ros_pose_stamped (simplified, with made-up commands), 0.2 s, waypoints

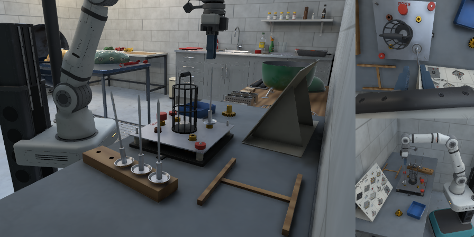R 584 -74 284, 0 -1 -100, 28 96 -1, 22. Base. Camera 565 -950 356, -9 94 -31, 99 10 1
pose: {position: {x: 0.5838, y: -0.0738, z: 0.2842}, orientation: {x: -0.139, y: -0.990, z: 0.003, w: 0.001}}
gripper: {position: 0.0225}
base: {forward: 0.0000, left: 0.0000, turn_left: 0.000}

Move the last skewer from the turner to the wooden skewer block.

pose: {position: {x: 0.5895, y: -0.0679, z: 0.2760}, orientation: {x: -0.139, y: -0.990, z: 0.000, w: -0.001}}
base: {forward: 0.0001, left: 0.0000, turn_left: 0.000}
